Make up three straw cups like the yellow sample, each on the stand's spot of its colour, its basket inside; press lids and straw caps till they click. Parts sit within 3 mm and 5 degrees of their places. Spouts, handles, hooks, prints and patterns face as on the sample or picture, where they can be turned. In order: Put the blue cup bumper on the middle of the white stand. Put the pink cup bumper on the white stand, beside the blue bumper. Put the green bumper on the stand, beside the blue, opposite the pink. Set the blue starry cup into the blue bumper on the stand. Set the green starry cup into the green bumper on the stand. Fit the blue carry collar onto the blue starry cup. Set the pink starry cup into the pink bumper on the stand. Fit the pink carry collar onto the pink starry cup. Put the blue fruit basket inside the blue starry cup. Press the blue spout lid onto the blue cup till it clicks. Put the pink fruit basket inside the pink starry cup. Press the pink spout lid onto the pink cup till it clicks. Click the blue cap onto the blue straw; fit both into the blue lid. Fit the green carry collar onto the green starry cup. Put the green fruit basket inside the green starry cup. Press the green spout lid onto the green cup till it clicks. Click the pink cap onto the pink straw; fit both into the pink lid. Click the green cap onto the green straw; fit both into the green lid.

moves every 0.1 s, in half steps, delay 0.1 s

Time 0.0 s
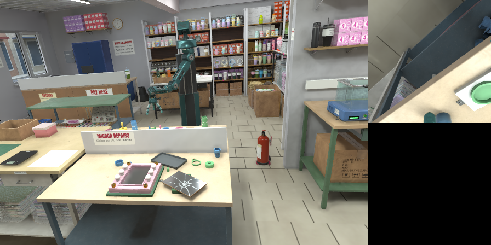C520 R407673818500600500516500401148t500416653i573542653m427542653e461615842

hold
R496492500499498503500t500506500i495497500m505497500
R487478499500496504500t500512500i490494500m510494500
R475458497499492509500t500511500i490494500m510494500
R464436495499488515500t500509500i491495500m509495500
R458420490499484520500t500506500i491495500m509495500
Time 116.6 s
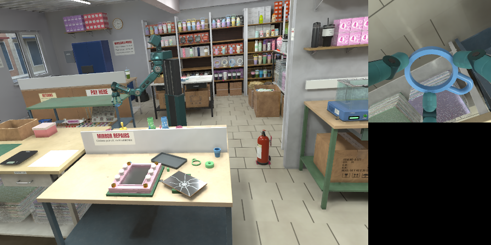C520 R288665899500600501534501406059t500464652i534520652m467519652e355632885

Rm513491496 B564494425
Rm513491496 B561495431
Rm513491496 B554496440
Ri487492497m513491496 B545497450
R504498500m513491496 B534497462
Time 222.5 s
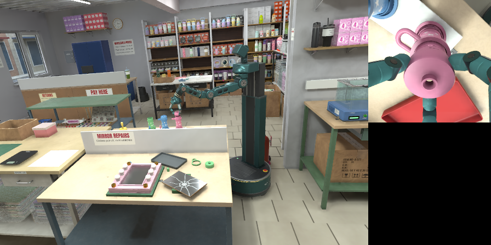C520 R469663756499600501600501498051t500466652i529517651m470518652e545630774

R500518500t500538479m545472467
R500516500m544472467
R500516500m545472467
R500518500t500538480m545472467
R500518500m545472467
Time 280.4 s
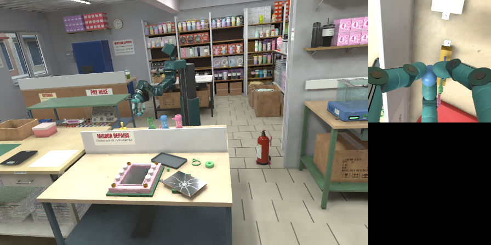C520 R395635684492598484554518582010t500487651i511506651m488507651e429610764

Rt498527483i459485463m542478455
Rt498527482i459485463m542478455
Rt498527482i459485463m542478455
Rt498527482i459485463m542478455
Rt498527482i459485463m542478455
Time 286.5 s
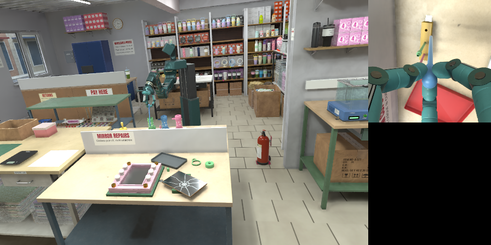C520 R416623698491599489555514583009t500488650i511506650m487507650e440616763

hold
R500500500
hold
B498500498
R500500500 B491500491
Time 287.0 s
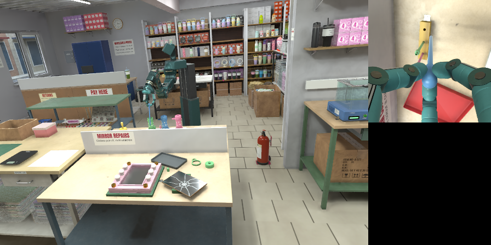C520 R416622698492599490555513583009t500488650i511506650m487507650e440616762

B480500480
R503498503 B469501468
R505494507 B459502457
B450502449
R501498504 B443503444
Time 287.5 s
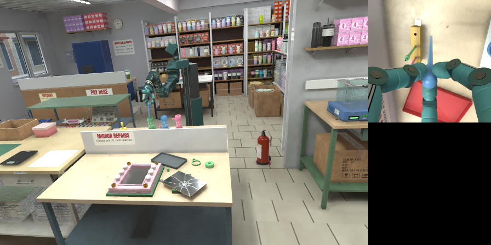C520 R413622709491599491561513578009t500488650i511506650m487507650e442616771

R503500501 B438504438
B433504433
B431504433
Rt500531478m540477461 B430505431
R502500499500502500500 B431505431
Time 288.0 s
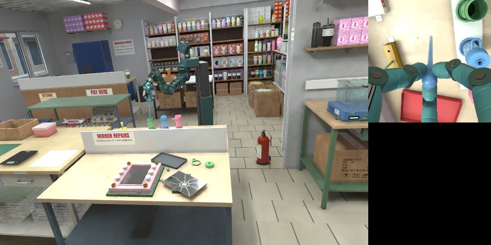C520 R412622741489599493577513562009t500488650i511506650m487507650e454616795

B434504435
B439504442
B445503446
B452503453
B460502462
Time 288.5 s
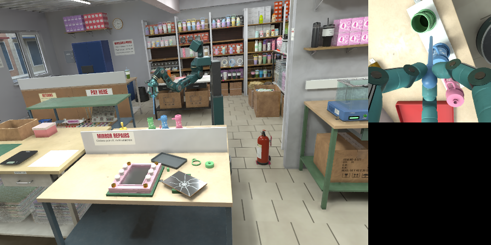C520 R418622773487599496590513542009t500488650i511506650m487507650e471616816

R497502499 B470502471
B481501483
R497502497500498500500 B492501493
hold
hold
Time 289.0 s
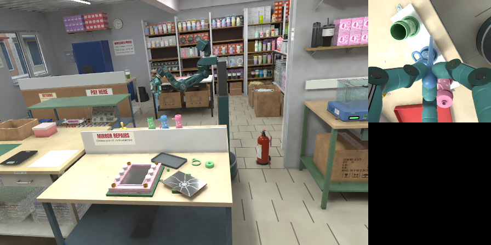C520 R423622785487599497593513533009t500488650i511506650m487507650e480616822

hold
hold
hold
hold
hold
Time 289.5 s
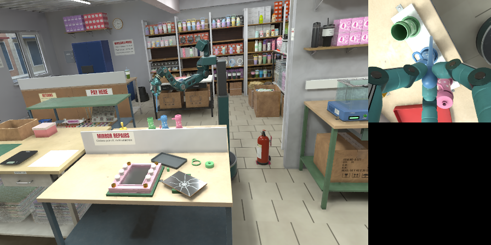C520 R422622785487599497593513534009t500488650i511506650m487507650e480616822

hold
B500500500
hold
R506498498
R514496491499500498500
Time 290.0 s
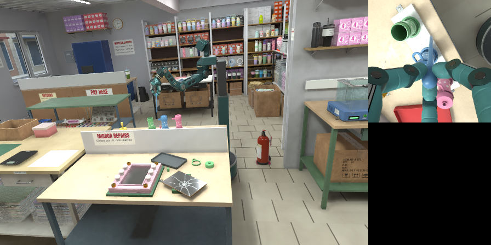C520 R422622785487599497593513534009t500488650i511506650m487507650e480616823

R526494477500498494500
R543490462501496491500
R559488452502496489500
R566490449502496489500
R561494453500498489500
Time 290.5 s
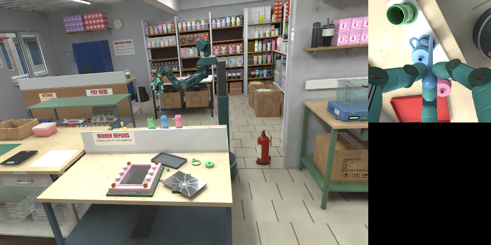C520 R431620778493600497593508536009t500488650i511506650m487507650e483613818

R545504466499498492500t500530478i461478461m541478460
R526510479500498494500
R512508491
R501502497499500498500
hold
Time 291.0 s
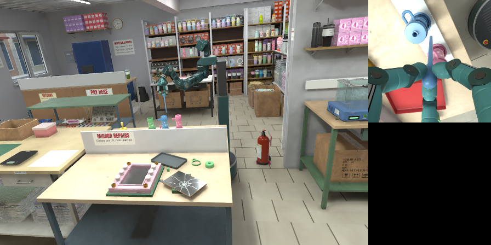C520 R442621770500600497593501538009t500488650i511506650m487507650e488611813

hold
R497500497
R495500493
R495500491
R495500491503500501500
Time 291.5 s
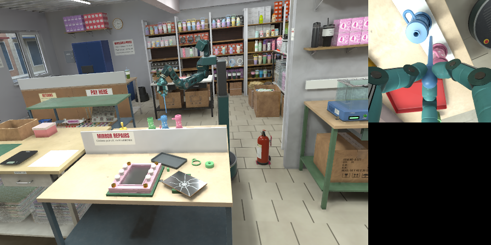C520 R441621769500600497593501537009t500488650i511506650m487507650e487610813

R493500492
R493500492
R495500491
R495500491
R494502490501500502500
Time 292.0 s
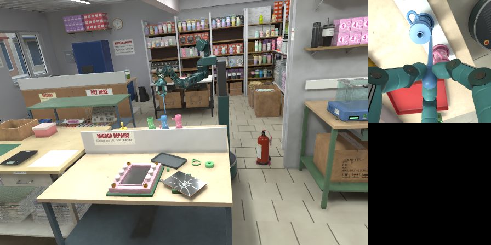C520 R439621767499600498593501537009t500488650i511506650m487507650e488607813

R492502490
R494500490
R492500490
R491500488501500502500
R491502488
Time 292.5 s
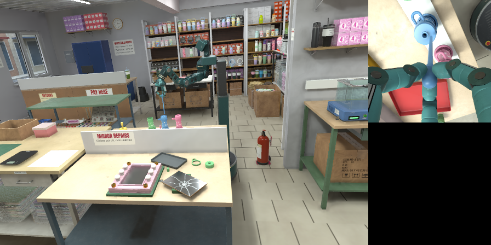C520 R437621764499600499593502537009t500488650i511506650m487507650e488604812

R493500488
R494502490
R495506493t500530479i461478461m541478460
R496510495m541478459
R497514499
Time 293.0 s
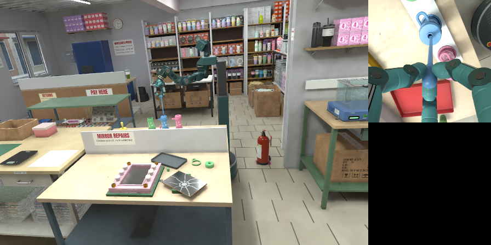C520 R435622761498600499593502537009t500488650i511506650m487507650e488601812

R500518500501500502500
R500526500
R500534500
R500548500
R501560502
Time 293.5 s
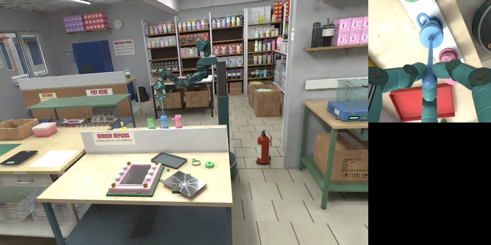C520 R435628761497600499593503537009t500488650i511506650m487507650e488606812

R501568502
R500568500
R500568500
R500568500
R500562500i461478460m541478459
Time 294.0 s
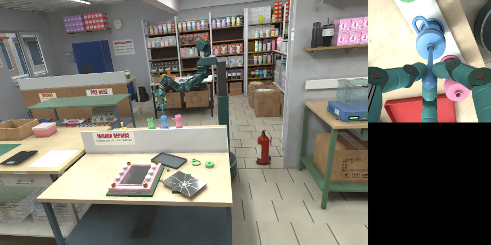C520 R435645761497600499593503537009t500488650i511506650m487507650e490619813

R500556500i461478460m541478459
R501544502i461478460m541478459
R501532502i461478460m541478459
R500518500i461478460m541478459
Ri461478460m541478459
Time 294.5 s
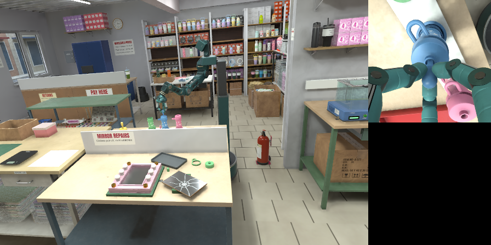C520 R435658761497600499593503537009t500488650i511506650m487507650e492627815

Ri461479460m541478459
Ri461479461m541478459
Rt500523486i468482473m534482472
Rt500508496i487493493m513493493
R501502502t500499500i500500501m500500501
Rt500499500i501500500m499500500
Rt500499499i501500499m499501499
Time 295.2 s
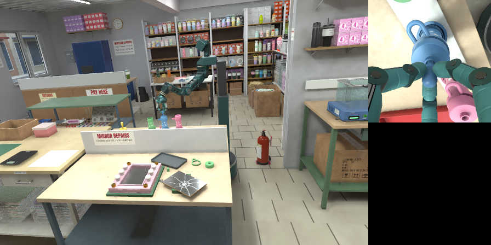C520 R435658761497600499593503537012t500487651i512507651m486508651e492627816

Rt500498499i501500499m499501499
Rt500497500i502501500m498501500
R500500500t500497500i502501500m498501500
hold
Rt500497501i503502501m499501501
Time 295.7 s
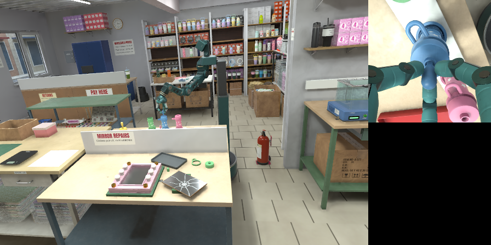C520 R435659761497600499593503537019t500483650i515508651m483510650e492627816

Rt500496501i504502501m498501501
R500488500t500496502i504502502m498501502
R500472500i503502501m498501501
R500458500t500493501i507504501m494504501
R500454500t500488500i511506500m489506500
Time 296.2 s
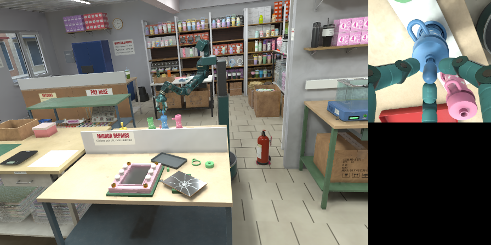C520 R435655761497600499593503537027t500478652i519511652m481511652e491626815

R500464500t500483500i514508500m486508500
R500482500t500482500i516509500m484509500
Rt500486500i513507500m487507500
hold
Rt500497500
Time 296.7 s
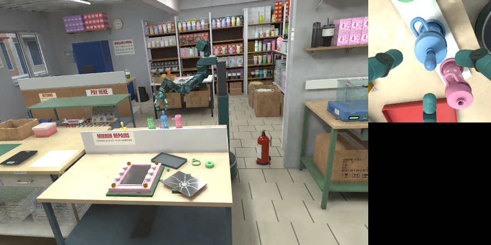C520 R435649761497600499593503537072t500455652i538522652m462522652e490621814

hold
B497500497
B493500493
B489500488
B484500483
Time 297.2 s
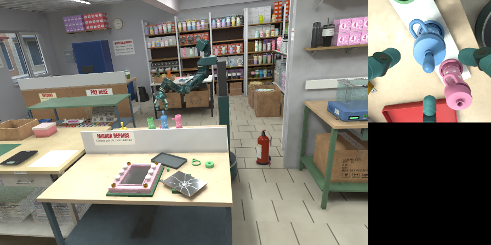C520 R435650763497600499593503536076t500453652i540523652m460523652e491621815

R503498501 B480500478
R501498504 B475501474
B471501470
B467501467
B464501463
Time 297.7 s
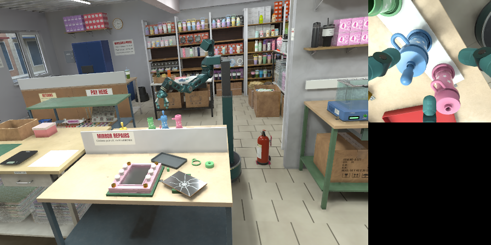C520 R437650774497600500596503527076t500453652i540523652m460523652e497622820

B460502457
B456502452
R501500502500502500500 B452502450
R500498500 B448502447
R502498499 B445503442
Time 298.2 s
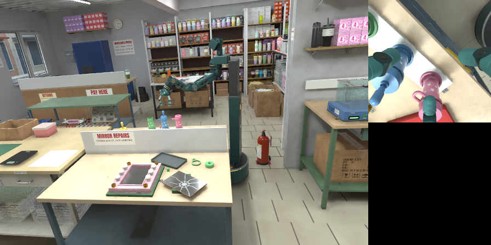C520 R444650792497600500599503510076t500453652i540523652m460523652e510622827

B442503437
B440504436
R500500500 B437504434
B435504431
B432505429
